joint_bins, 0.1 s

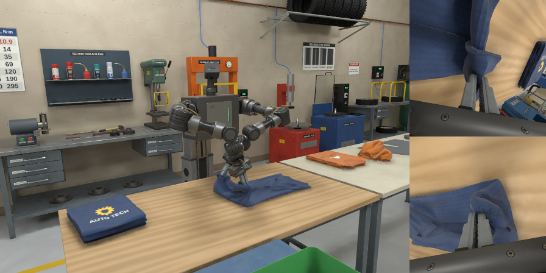R joints 93 39 -110 101 -53 6 -20, 537 -208 112, 5 34 -94, -14 -93 -34, 4. L joints 85 -3 -111 106 -31 -14 1, 349 -179 110, -10 -63 -77, -11 -76 64, 7. Torso joints 763. Base. Camera 1465 -1220 621, -76 62 -19, 64 77 -3

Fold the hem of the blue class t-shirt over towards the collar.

130 130 124 130 131 128 131 6 128 126 128 126 128 131 126 11 129 128 128 130
